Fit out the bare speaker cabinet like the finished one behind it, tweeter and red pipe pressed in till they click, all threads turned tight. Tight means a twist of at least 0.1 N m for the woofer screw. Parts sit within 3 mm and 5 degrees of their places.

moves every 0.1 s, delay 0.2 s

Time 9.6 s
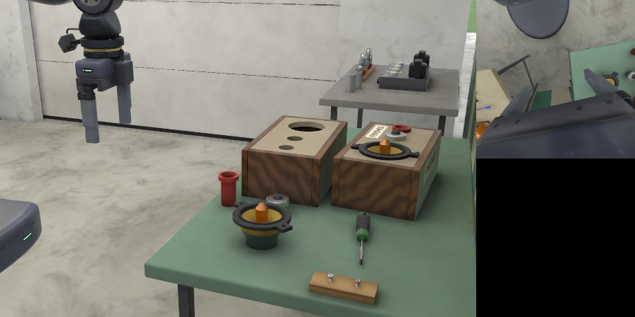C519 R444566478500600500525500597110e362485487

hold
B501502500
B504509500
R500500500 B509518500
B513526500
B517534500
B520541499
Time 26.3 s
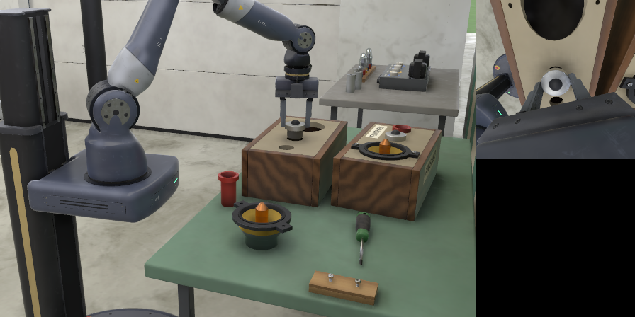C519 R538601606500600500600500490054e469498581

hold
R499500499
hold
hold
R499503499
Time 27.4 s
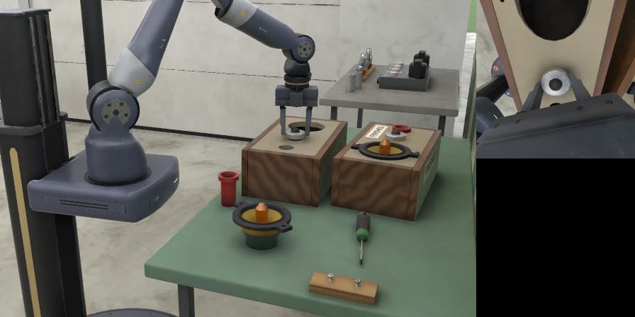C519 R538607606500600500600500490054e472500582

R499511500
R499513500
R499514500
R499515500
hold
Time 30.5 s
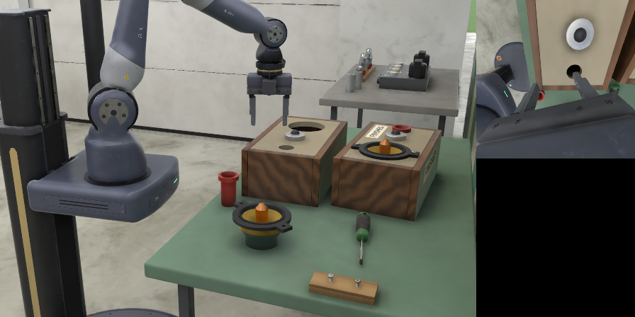C519 R517595589501600500600499493070e449488572

R464522471
R468528474
R474535479500499500500
R483535486
R491528492
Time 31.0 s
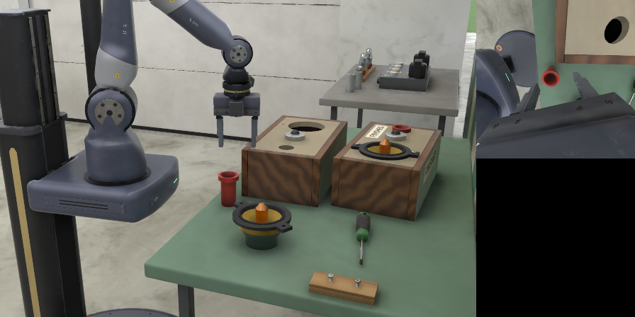C519 R497606573500600500600500495070e438486567

R496518497
R499507499499499500500
hold
R500500500500500500500
hold
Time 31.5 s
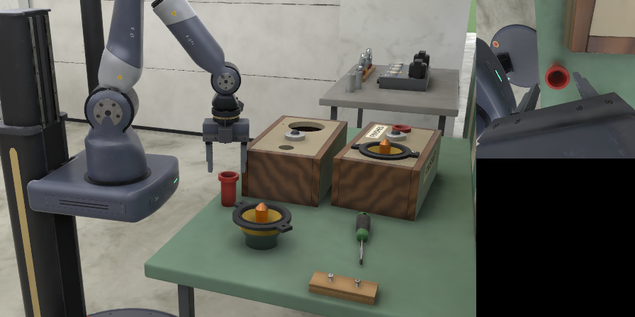C519 R492619569500600500600500497070e448488567

R501501500
R502502500
R502504500
R502505500
R501505500
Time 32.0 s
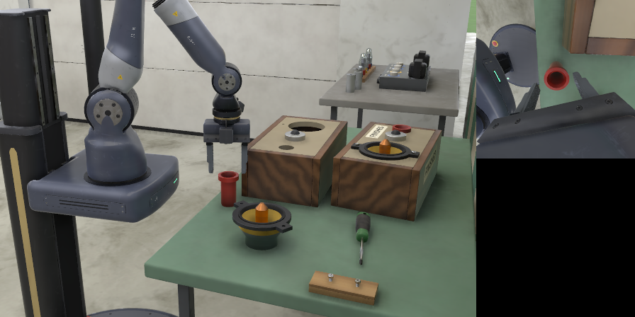C519 R493619569500600500600500497070e449488567

R500505500
R499505499
R499504499
hold
hold
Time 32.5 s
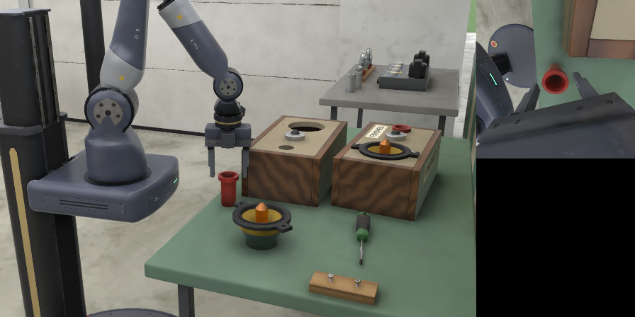C519 R493622569500600500600500497070e452489567

hold
R500500500500500500460
R500500500500500500460
R499500500500500500460
R499499499500500500460
R500499499500500500490
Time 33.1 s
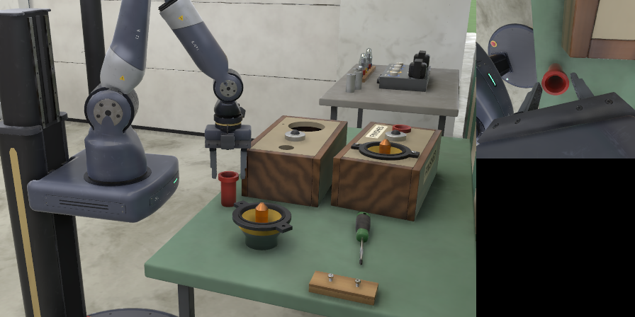C519 R493623569500600500600500497056e453489567

R500500500500500500490
R500495500500500500490
R500482500
R501469500
R502459501500501500500
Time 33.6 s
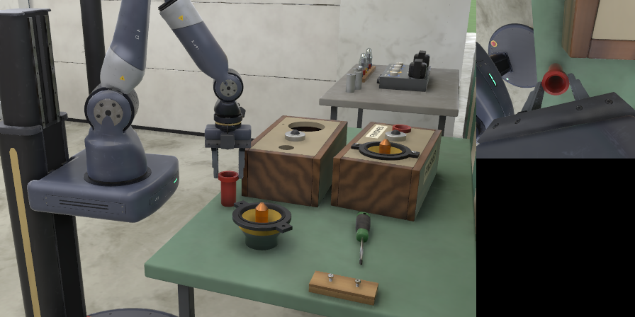C519 R493622569500600500600500497051e452489567

R504453502
R508451503
R513453505
R519455508500501500500
R524460511
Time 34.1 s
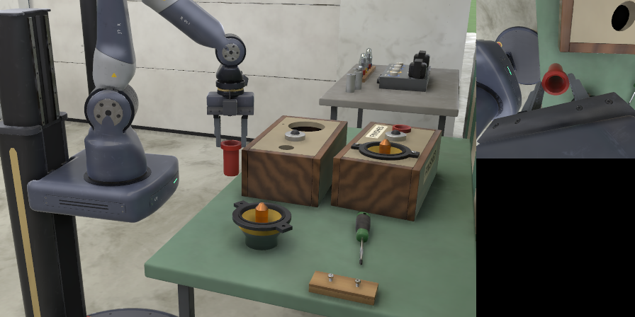C519 R495600570500600500600500496051e432485566

R531466514
R538475516501501500500
R542487518
R543499519
R540512518500501500500
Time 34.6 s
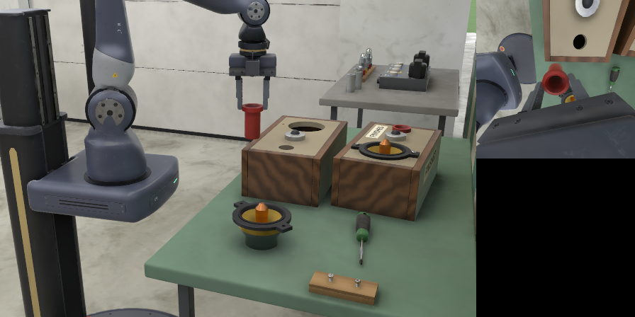C519 R510579577500600500600500494051e434485567

R533519515
R520521509
R509516503
R502507500
hold
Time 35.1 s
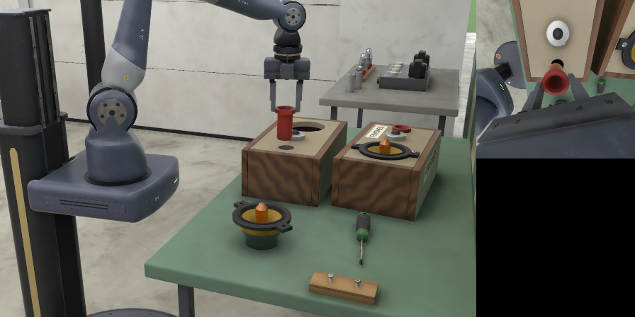C519 R530586586499600500600501493051e454490571

hold
hold
hold
R499501499
R499503499
R499504499
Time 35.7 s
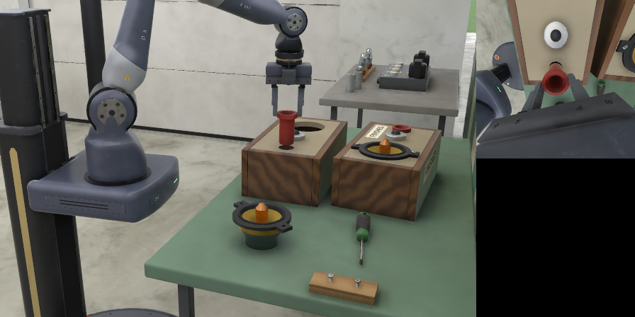C519 R530588586500600500600500493051e456491572

R500505499
R500505500
R499505500
R499505499
hold
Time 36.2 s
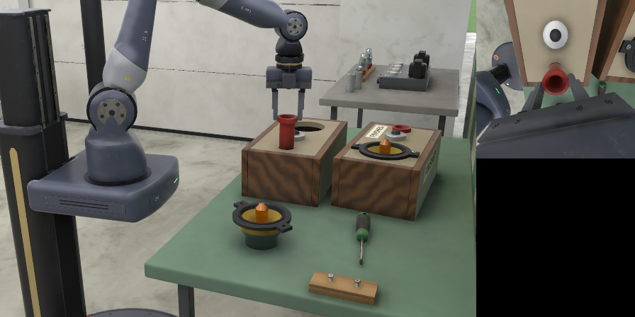C519 R530590586500600500600500493051e457491572

hold
R499500500
R499508500
R499517499
R499522499
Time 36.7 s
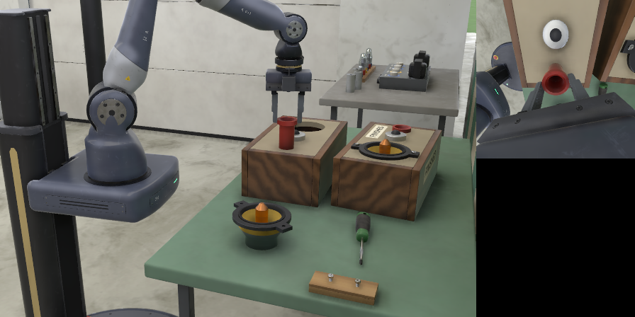C519 R530593586500600500600500493051e458492572

R499523499
R500520500
R500517500
R499513499
R499509499
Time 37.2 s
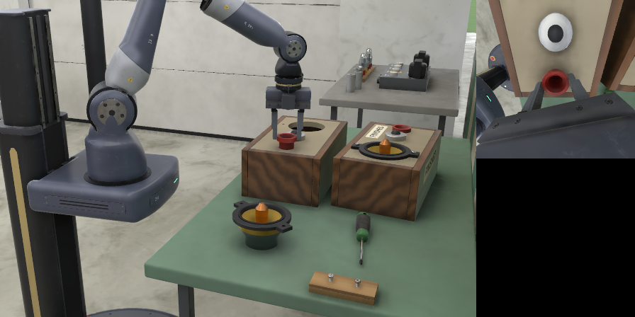C519 R530604586500600500600500493051e463494573

R499508499
R499507500
R499508500
R499511500
R499513499
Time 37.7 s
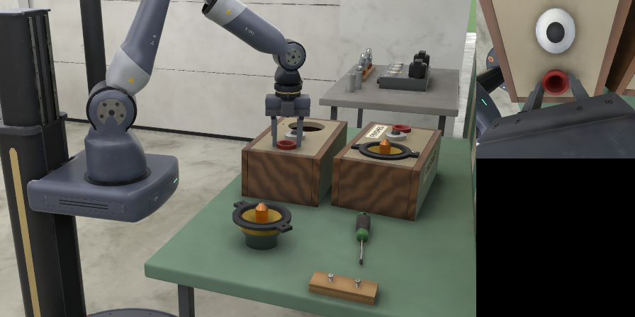C519 R530608586500600500600500493051e466495574

R499515499
hold
hold
R500509499
R500505499
R500501499
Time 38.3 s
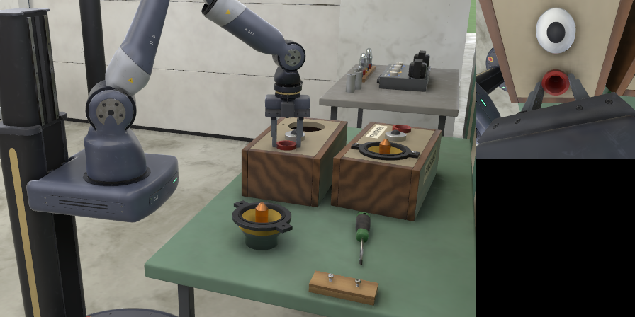C519 R530608586500600500600500493051e466495574

R500499499
R500498499
hold
hold
R499499499500500500500
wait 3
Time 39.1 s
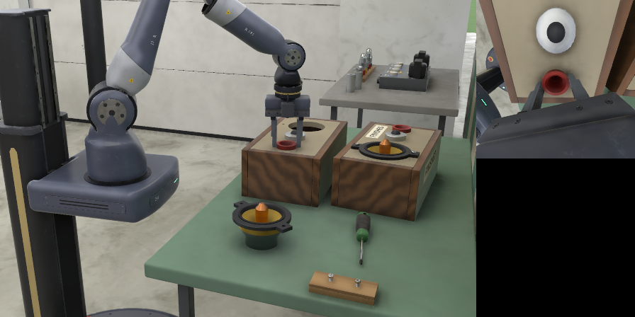C519 R530608586500600500600500493051e466495574

R500499499500500500516
hold
R500498499
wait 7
R499499500
R499498500
R499495498
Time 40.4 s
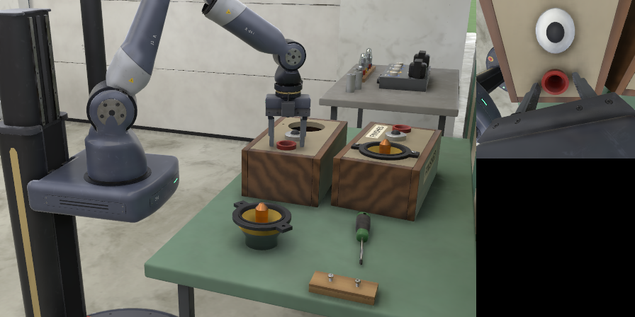C519 R530608586500600500600500493067e466495574

R498487494500501500500
R495483485500502500500
R490488469500502500500
R486496456500503500500
R486501452500503500500
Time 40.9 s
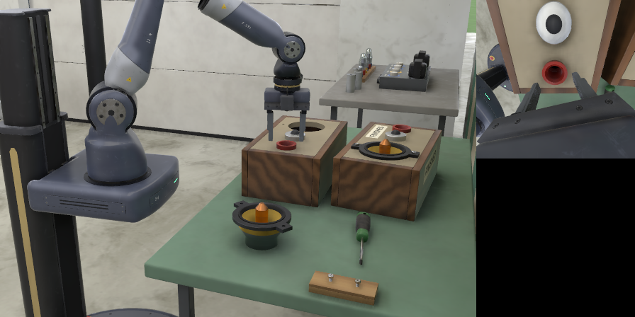C519 R529602582500600500600500492067e462493572

R485504451500503500500
R486505452500503500500
R486506452499503500500
R486508452499503500500
R485509452499504500500
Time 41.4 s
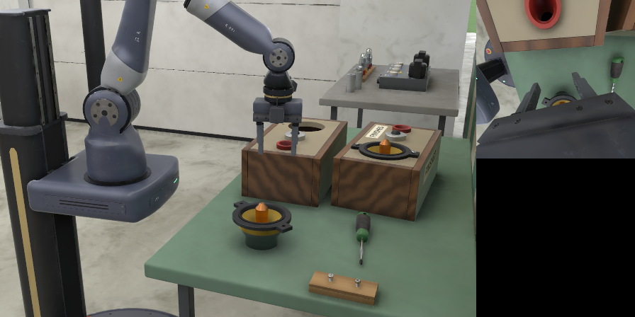C519 R522604555500600501599500486067e457491563

R486510453500504501500
R486512453500503500500
R487514454499502500500
R488515460499502500500
R492515472499502500500
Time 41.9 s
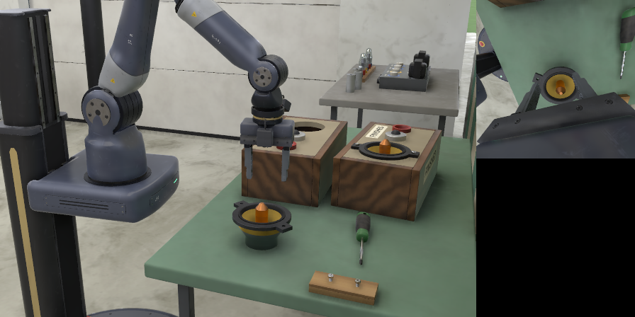C519 R514610529500600501598500480067e457492553

R495512484
R498506493
hold
hold
hold
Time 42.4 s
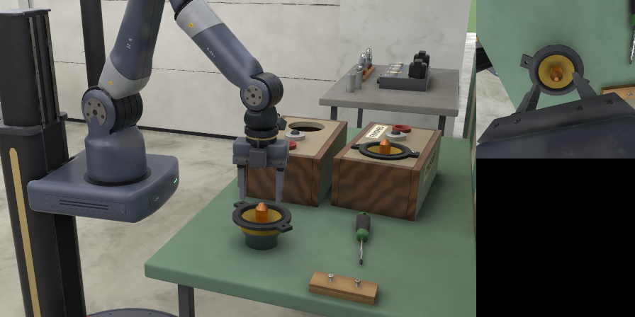C519 R511616518500600500597500478067e460495546

hold
R500500500500500500478
R501502501
R501504501
R501505500
R500505500
R500505500
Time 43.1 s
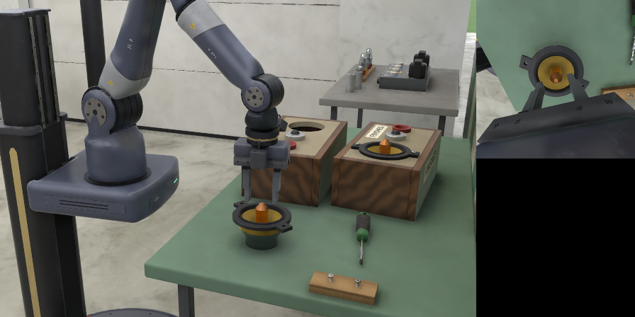C519 R512617518500600500598500478045e461495545

R499505500
R499505500
R499505500
R500505500
R500505500
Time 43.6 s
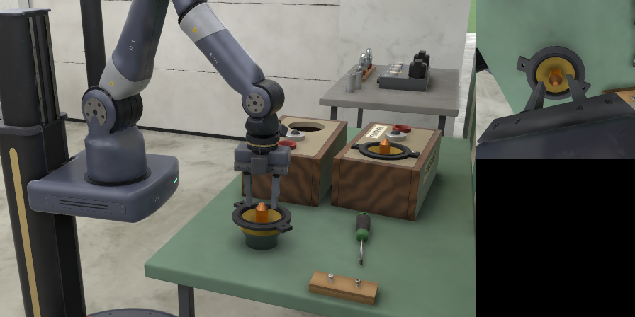C519 R512620518500600500597500478045e463496544

R499505500
R499506500
R499506500
R499505500
R500503500
